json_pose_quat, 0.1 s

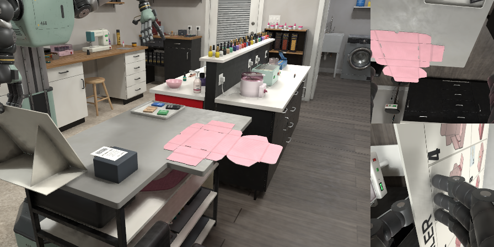R 410 -481 257, 0 -14 -99, -1 99 -14, 13, tips 0 -21 145, 23 8 147, 0 9 147, -23 8 147. L 524 297 426, 38 0 -93, 0 100 0, 126, tips 0 76 145, 23 -74 147, 0 -74 147, -23 -74 147. Base. Camera 1394 -1099 588, -42 84 -36, 89 45 1
{"right": {"position": [0.410, -0.481, 0.257], "rotation": [0.000, 0.003, -0.997, 0.071], "gripper": 0.013, "thumb": [0.000, -0.021, 0.145], "index": [0.023, 0.008, 0.147], "middle": [0.000, 0.009, 0.147], "ring": [-0.023, 0.008, 0.147]}, "left": {"position": [0.524, 0.297, 0.426], "rotation": [0.194, 0.002, 0.981, -0.001], "gripper": 0.126, "thumb": [0.000, 0.076, 0.145], "index": [0.023, -0.074, 0.147], "middle": [0.000, -0.074, 0.147], "ring": [-0.023, -0.074, 0.147]}, "base": [0.000, 0.000, 0.000]}

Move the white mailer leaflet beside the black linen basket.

{"right": {"position": [0.410, -0.455, 0.269], "rotation": [0.001, 0.006, -0.999, 0.051], "gripper": 0.010, "thumb": [0.000, -0.016, 0.143], "index": [0.023, 0.005, 0.146], "middle": [0.000, 0.007, 0.146], "ring": [-0.023, 0.005, 0.146]}, "left": {"position": [0.524, 0.298, 0.426], "rotation": [0.194, 0.002, 0.981, -0.002]}}
